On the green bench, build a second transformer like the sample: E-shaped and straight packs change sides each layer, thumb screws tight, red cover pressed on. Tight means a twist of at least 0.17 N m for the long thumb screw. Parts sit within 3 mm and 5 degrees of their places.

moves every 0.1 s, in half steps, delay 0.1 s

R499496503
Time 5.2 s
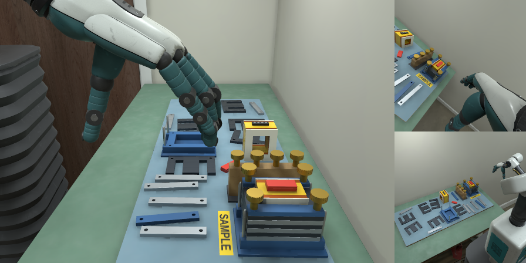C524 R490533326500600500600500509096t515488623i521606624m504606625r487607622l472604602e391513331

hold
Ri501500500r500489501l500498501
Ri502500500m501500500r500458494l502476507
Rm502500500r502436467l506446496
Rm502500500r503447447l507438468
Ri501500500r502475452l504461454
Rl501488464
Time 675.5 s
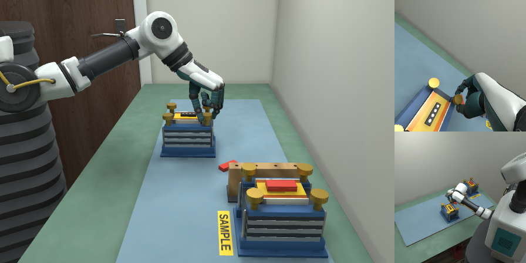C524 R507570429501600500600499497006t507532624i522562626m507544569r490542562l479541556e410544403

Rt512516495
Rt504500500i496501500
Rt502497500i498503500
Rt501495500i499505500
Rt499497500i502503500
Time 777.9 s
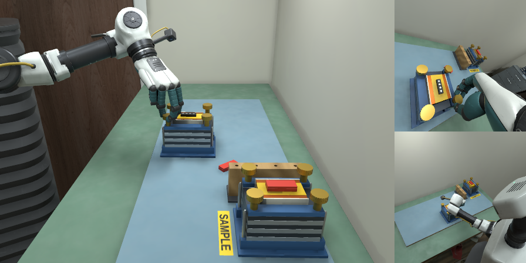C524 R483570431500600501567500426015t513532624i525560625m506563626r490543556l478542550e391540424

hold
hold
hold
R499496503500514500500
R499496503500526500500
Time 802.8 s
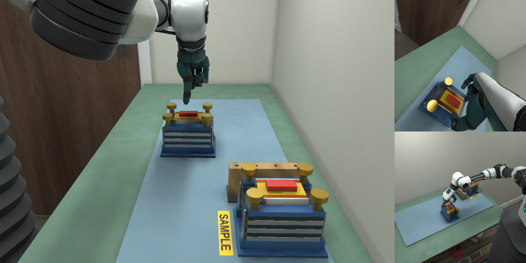C524 R493562440500599485501515599041t515508617i515585618m506544574r490540566l478539559e470505347

R437430504483500500500
R438432505484500502500
R443434506485500501500
R463456505490500502500
R484480502
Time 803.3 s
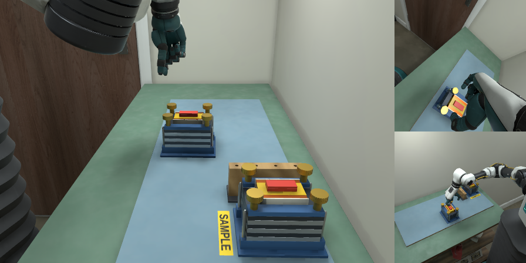C524 R479546440500596472501528596041t515508617i515586618m506544574r490540566l478539559e472503351

hold
R498498501
hold
hold
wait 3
R497498503
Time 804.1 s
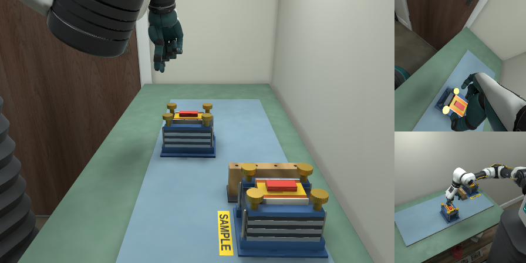C524 R479545440499596471501529596041t515508617i515586618m506544574r490540566l478539559e472504353

hold
R497498503
R497498503
hold
hold
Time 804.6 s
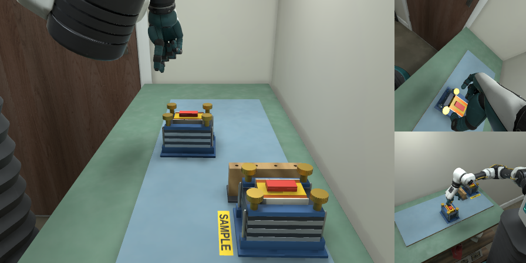C524 R478545440499596471501529596041t515508617i515586618m506544574r490540566l478539559e471506353

hold
hold
hold
hold
hold
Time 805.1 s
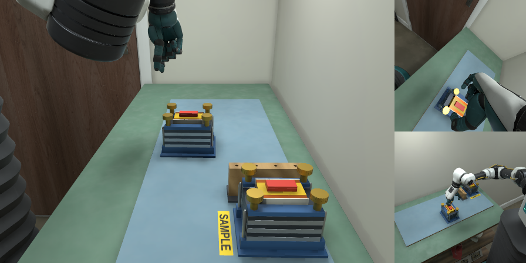C524 R478545440499596471501529596041t515508617i515586618m506544574r490540566l478539559e471506353

hold
hold
hold
hold
hold
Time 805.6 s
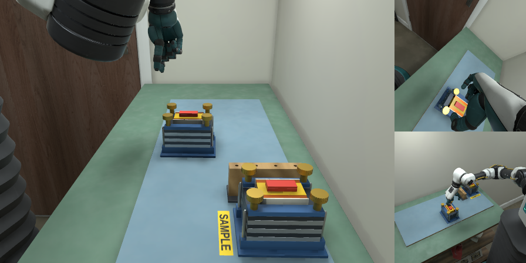C524 R478545440499596471501529596041t515508617i515586618m506544574r490540566l478539559e471506353

done
